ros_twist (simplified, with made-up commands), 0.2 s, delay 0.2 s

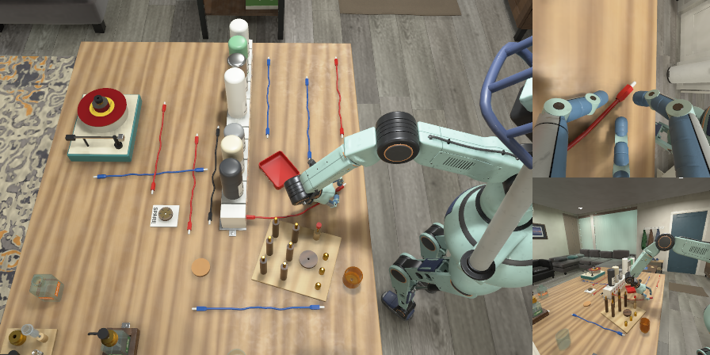R 386 243 32, -5 -67 -74, -89 -30 33, 36, tips 0 -27 146, 22 13 147, -22 13 147. Base. Camera -39 936 1469, 37 -34 -87, -68 -74 0

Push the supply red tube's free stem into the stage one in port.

twist: {linear: {x: 0.001, y: -0.002, z: -0.021}, angular: {x: 0.00, y: 0.00, z: 0.00}}
gripper: {position: 0.021}
thumb: {thumb_x: 0.000, thumb_y: 0.019, thumb_z: -0.004}
index: {index_x: -0.013, index_y: -0.008, index_z: 0.000}
middle: {middle_x: 0.013, middle_y: -0.008, middle_z: 0.000}
cmd_vel: {linear: {x: 0.000, y: 0.000}, angular: {z: 0.00}}
